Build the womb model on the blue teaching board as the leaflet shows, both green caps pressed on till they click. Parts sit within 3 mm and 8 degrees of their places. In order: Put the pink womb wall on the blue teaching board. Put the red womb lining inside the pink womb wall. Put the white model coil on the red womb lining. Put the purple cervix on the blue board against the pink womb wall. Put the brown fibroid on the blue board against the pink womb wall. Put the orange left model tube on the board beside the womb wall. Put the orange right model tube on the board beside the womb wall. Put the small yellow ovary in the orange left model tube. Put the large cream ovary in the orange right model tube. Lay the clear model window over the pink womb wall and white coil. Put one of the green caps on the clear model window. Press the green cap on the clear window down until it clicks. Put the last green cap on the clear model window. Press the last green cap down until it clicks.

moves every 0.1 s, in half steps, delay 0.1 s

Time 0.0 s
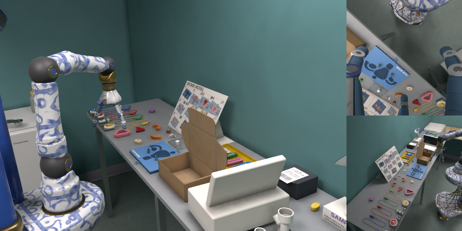C520 R426629602500600499432500574142t500418647i571541647m429541647e387554532

hold
B501502500
B503506500
B506511500
B509517500
B512522500
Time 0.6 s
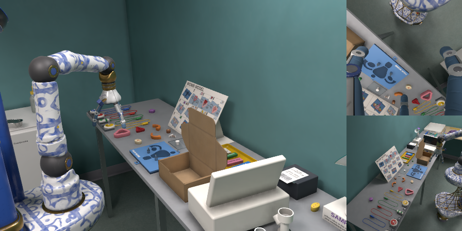C520 R425629606500600499432500574142t500418647i571541647m429541647e387554534

B515528500
B518533500
B521537500
B523542500
B525546500
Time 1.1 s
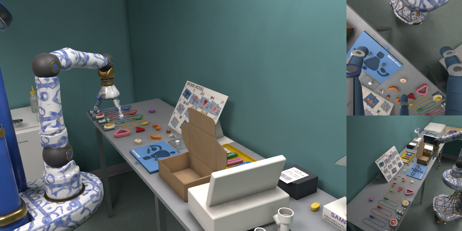C520 R420629625500600499432500574142t500418647i571541647m429541647e382554552

B527550500
B529553500
B530556499
B531558499
B532560500
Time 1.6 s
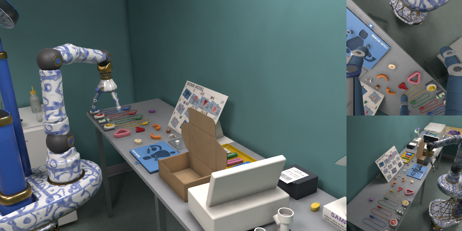C520 R412629657500600499433500574142t500418647i571541647m429541647e375554583

B534561500
B534563500
B534563500
B534563500
B534562500
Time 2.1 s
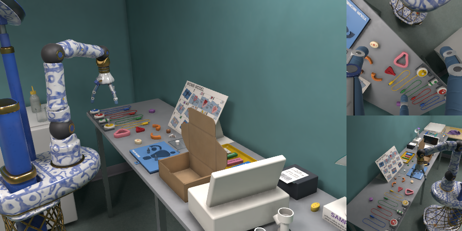C520 R403629695500600499433500574142t500418647i571541647m429541647e365554621

B534562500
B533560499
B531558499
B530555500
B528552500
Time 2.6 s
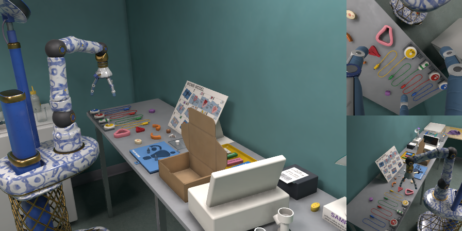C520 R394629732500600499433500574142t500418647i571541647m429541647e356554658

B526549500
B524545500
B522541500
B520536500
B518531500
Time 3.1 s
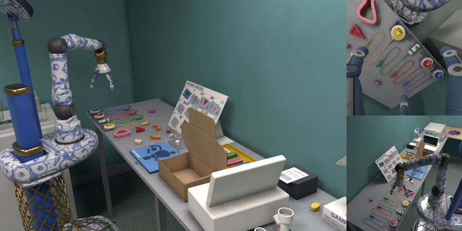C520 R387629760500600499433500574142t500418647i571541647m429541647e349554688

B515526500
B511521500
B508516500
B505510500
B503505500
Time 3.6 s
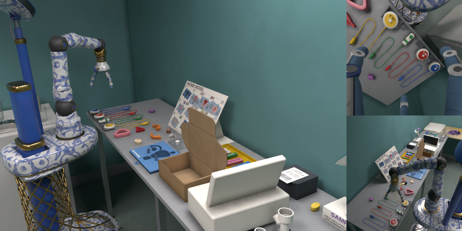C520 R384629774500600499433500574142t500418647i571541647m429541647e346554703

hold
hold
R508510484t500502500i499499500m501499500
R518524467500502500500t500507500i494497500m506497500
R528536450500508500500t500512500i490494500m510494500
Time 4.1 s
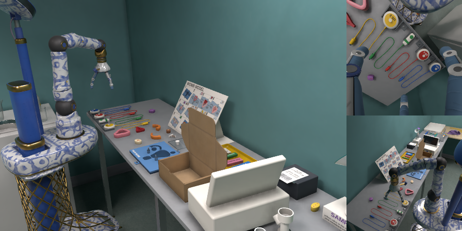C520 R385631772500600499433500574142t500419647i570540647m430540647e345554703

R534544435500514500500t500511500i490495500m510495500
R538550427500516500500t500509500i491495500m509495500
R541554423500516500500t500506500i491495500m509495500
R541554423499516498500t500505500i491494500m509494500
R541552423499518498500t500505500i491495500m509495500
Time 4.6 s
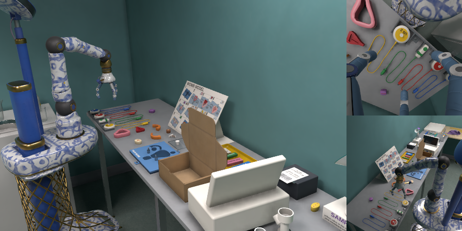C520 R395644753499600500443499582112t500435647i555532647m445532647e344554697

R541554423499518498500t500506500i497498500m503498500
R541554423499516498500t500507500i497498500m503498500
R542554425499516498500t500503500i500500499m500500499
R542554425499518498500t500503500i490494499m510494499
R542554425499518498500t500499500i499499500m501499500
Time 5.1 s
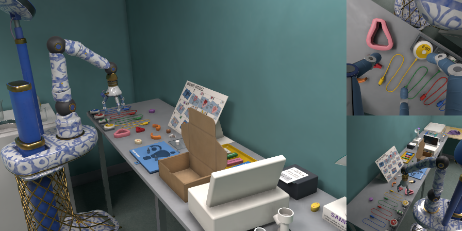C520 R405659732499600500457499591097t500442647i549528647m451528647e345554697

R540554426499516498500t500504499i499500500m501500500
R536552434499512498500
R530552446499506498500t500503500i501501500m499501500
R516548468
R507540490
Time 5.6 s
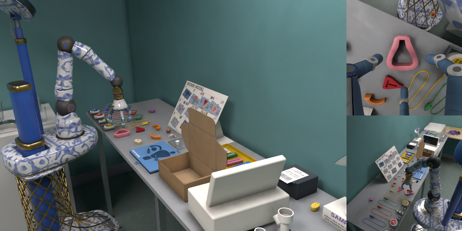C520 R414674714499600501468499595091t500446646i546527647m454527647e355555707

R502524499
hold
hold
hold
hold
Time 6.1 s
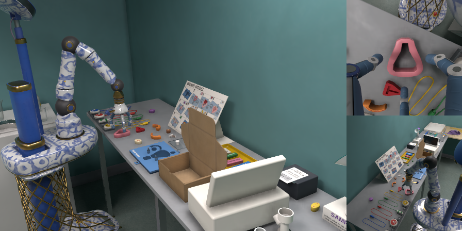C520 R415679714500600500468500595092t500446647i546527647m453527647e359556711

hold
R500500503
hold
hold
R500498500
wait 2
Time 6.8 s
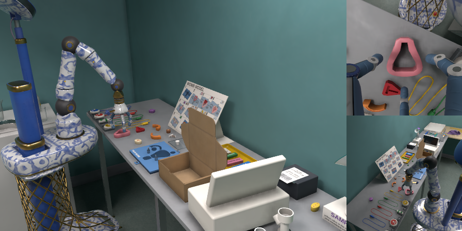C520 R415678714500600500468500595092t500446647i546527647m453527647e359556711

R499512498
R496522495500498500500
R496526495
R499526498
R500520500
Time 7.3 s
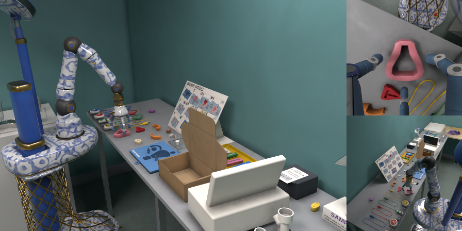C520 R414682713500600500467500594092t500446647i546527647m453527647e362557713

R500512500
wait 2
R500500500
hold
Rt500502500i498498500m502498500
Rt500504500i496497500m504497500
hold
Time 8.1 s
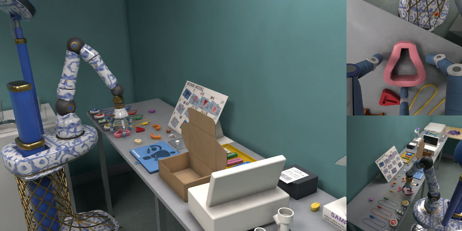C520 R414686713500600500467500594090t500447647i546526647m454526647e365558715

Rt500504500i496498500m504498500
Rt500505500i496498500m504498500
Ri496498500m504498500
Rt500505500i496498500m504498500
Rt500505500i496498500m504498500
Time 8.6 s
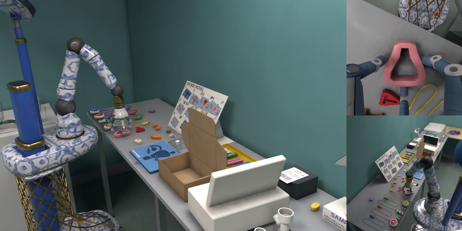C520 R414685713500600500467500594077t500454647i540523647m460523647e365558715

Rt500505500i496497500m504498500
Rt500501500i499499500m501499500
Rt500506499i492495499m508495499
Rt500511498i485492497m515491497
R500496500t500515496i481489495m518490495
R500478500i482490495
R502458499
R513442483500502500500t500513497
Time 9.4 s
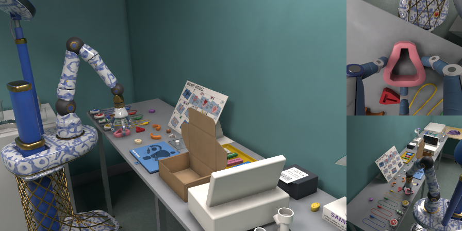C520 R414684713500600500467500594070t500457646i538522647m463522647e363557714

R528438464500506500500
R546458441500510500500
R559482425498512501500
R565496420498512501500e561518530
R565500420500512500500
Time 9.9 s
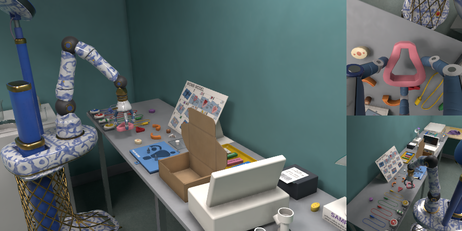C520 R423672701500600500473500596070t500458646i538522647m463522646e362556709

R564500418499512498500
R563500417499514498500
R564500418499514498500
R565500420499512498500
R565500420499512498500
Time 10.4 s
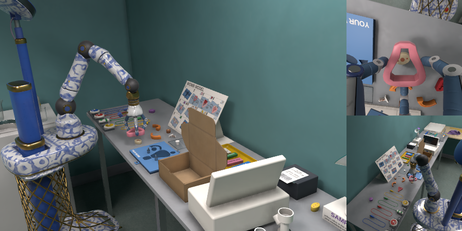C520 R441672678499600501485499599070t500458646i538522647m463522646e382564711

R564500418499514498500e568544478
R564500418499514498500e566548472
R565500420499512498500e562552462
R564500418499512498500
R564500421499512498500
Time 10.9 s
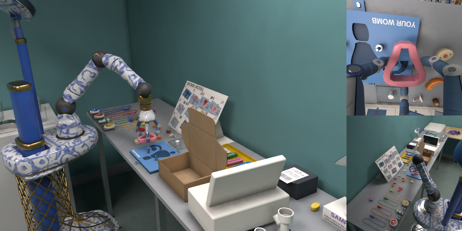C520 R459672656499600500497500600070t500458646i538522647m463522646e401577703

R560504426499512498500
R553510434499508498500
R537522456498504497500
R519528476
R507516492500502497500
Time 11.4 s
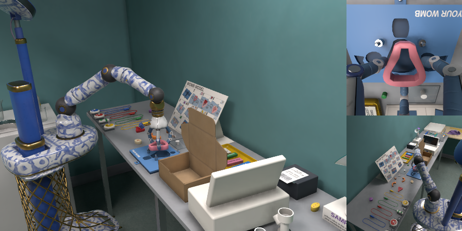C520 R473675637499600500505500600070t500458646i538522647m463522646e413593688

R502504499
hold
R501498502
R501500502
R501506502500498500500
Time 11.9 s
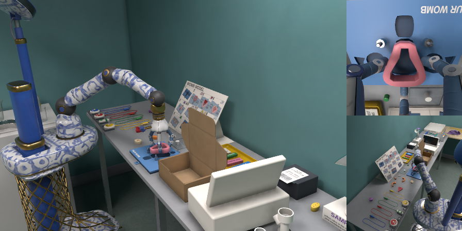C520 R474677636500600500506500600070t500458646i538522647m463522646e413595687

R500512503500496500500
R498518501
R498520501
R500518500
R500514500
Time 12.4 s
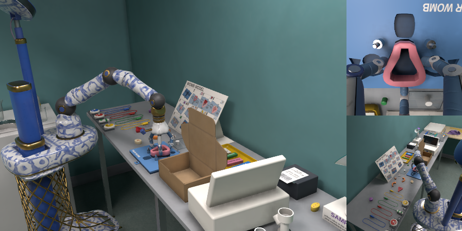C520 R474681636500600500505500600070t500458646i538522647m463522646e414596687

R500508500
R500504500
R500502500
hold
hold
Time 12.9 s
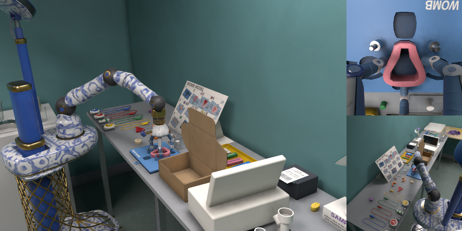C520 R474684636500600500505500600070t500458646i538522647m463522646e415597686

Rt500510498i487492497m513493497
Rt500503499i495497499m505498499
Rt500499500i501500500m499500500
Rt500499500i501501500m499501500
Rt500499500i501501500m499501500
Rt500498500i502501500m498501500
Rt500494500i505503500m495503500
Rt500494500
Ri503502500
